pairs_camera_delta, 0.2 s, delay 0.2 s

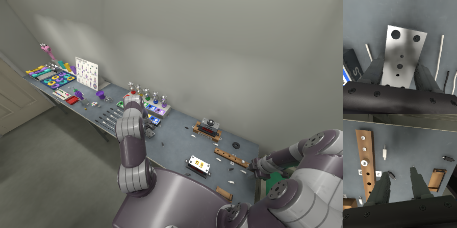R 466 350 672, -1 65 76, -25 74 -63, 42. L -203 151 988, 0 65 76, -74 51 -44, 58. Base. Camera 867, 0 -65 -76

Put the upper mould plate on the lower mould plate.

R: position x=+0 y=+0 z=+0 | L: position x=+29 y=-14 z=-45 rotation rx=+0.2 ry=+8.0 rz=+8.7 grip=-10 | base forward=+0 left=+0 turn_left=+0.0
